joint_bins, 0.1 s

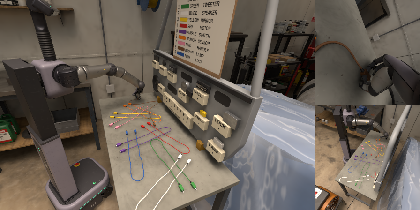R joints 92 -5 -24 46 -97 52 51, 638 -120 3, 21 -6 -98, 28 96 0, 4, tips 14 27 91, 16 49 93, 5 38 53, -9 36 46. Torso joints 809. Base. Camera -293 -1093 673, 69 55 -48, 64 -77 3

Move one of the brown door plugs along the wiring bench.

128 128 128 128 128 128 128 22 128 126 128 128 130 128 128 128 128 128 128 128 128 128 128 128
